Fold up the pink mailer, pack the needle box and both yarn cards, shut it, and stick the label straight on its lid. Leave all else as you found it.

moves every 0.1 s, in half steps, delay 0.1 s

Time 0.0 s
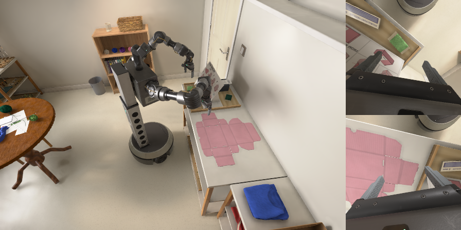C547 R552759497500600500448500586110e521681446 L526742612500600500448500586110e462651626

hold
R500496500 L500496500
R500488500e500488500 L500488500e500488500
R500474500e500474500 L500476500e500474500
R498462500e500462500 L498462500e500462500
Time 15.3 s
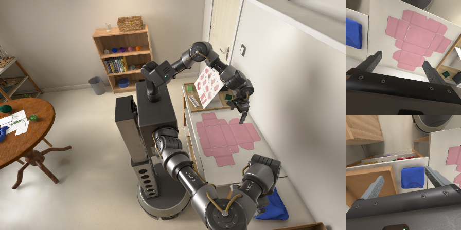C547 R575715305500600500479500598110e529638267 L588699422500600500479500598110e531608457

R500500500
hold
hold
hold
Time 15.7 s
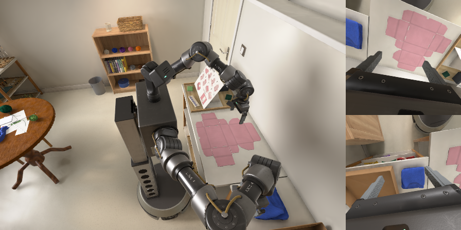C547 R574715305500600500480500598110e528638267 L588699422500600500480500598110e531608457

L500500500
hold
hold
R503502508498494500460 L502504504498494500460
R522516540492466497460 L512528517488470499500
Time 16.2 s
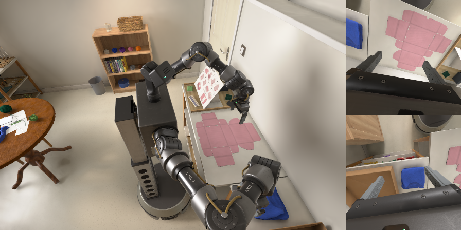C547 R574715305500600500480500598110e528638267 L588699422500600500480500598110e532608457

R543534578486436495460 L525554533476442496500
R554542604484420494460 L536568546470426495500
R557544614483416492466 L539572550468422497500
R556544610483414492500e599496602 L538570546468422497500
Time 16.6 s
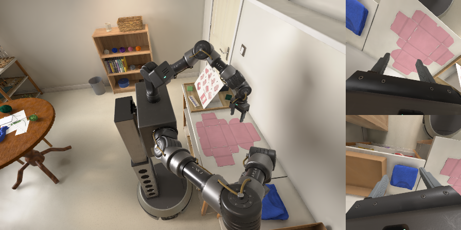C547 R580720314503600494452507587083e542632279 L591706425503599490454510588070e538614472

R554544604485414492500e590506605 L534566541470422495500
R554544602485416492500e581524596 L534564540470422495500
R554542606485416490500e573532599 L534564541470424495500
R556544610485414492500 L538568548470420497500
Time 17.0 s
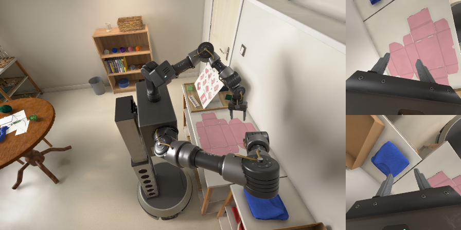C547 R593730339515598486409519536056e561632301 L600722436519594472413529539070e544628493

R558542610485416492500e553538594 L537568550470418499500
R558544610485416492500e546546585 L537568550470416501500
R556544608485418492500 L536566548472414501500
R556544610487418493500 L535566550472412503500
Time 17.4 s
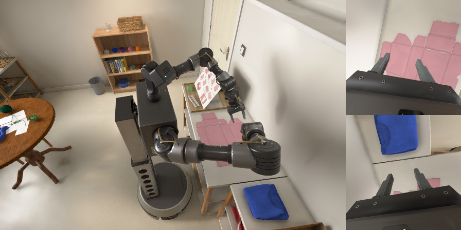C547 R604739362528595488406524475056e573641320 L607736446537588469408531478070e545644508

R556542610487418493500 L535568552470412503500
R555542612487416493500e521548572 L535570554470410503500e501578514
R555542612487418493500e517552570 L533570553470410503500e504576500
R555544612487418493500e513554572 L531572549472412503500e507578495
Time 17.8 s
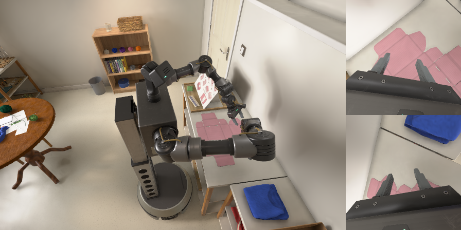C547 R615748385535593497437522426056e579649338 L615750457551583479440517422070e546661513

R554544610487418493500e507556573 L526574543474418501500e504576484
R552546610486418495500e502554579 L517576530482448500500
R550550605486422495500e498566580 L509572515492478499500
R538564580492450495500 L503550506500496500500
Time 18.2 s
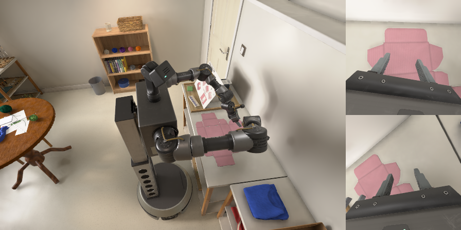C547 R626758408536593509489514402056e580660354 L620766465557582494489500401070e546676511

R525574551498480496500 L500526500
R514558523 L500506498
R507530509
hold
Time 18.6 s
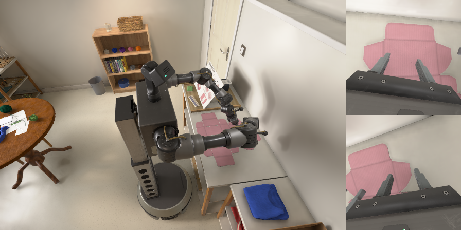C547 R632772420535593514512510401056e579674366 L621773466557582495491500400070e546681510

hold
hold
hold
R500528502e496532502 L498540500
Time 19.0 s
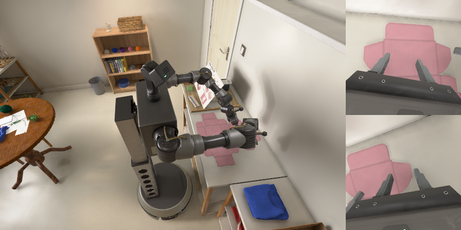C547 R632773421536592514511511401056e578676367 L621773466557582495491500400070e546681510

R500552504e493554513 L498574498
R500558504e489552513 L496576500
R502538502 L500544502
R498522500 L498522500500502500500
